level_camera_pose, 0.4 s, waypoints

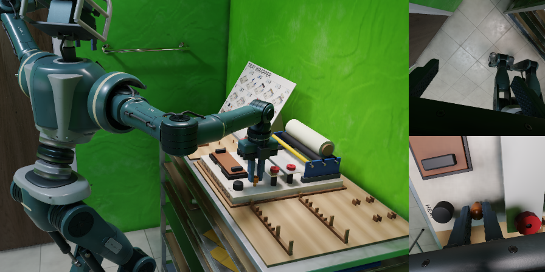R 169 570 1097, 0 100 0, 93 0 37, 18. L -507 312 1796, 0 100 0, 75 0 -66, 110. Base. Camera 640, 1 37 93, 100 -3 0
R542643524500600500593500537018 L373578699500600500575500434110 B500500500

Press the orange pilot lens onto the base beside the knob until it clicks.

R542645525500600500593500537009
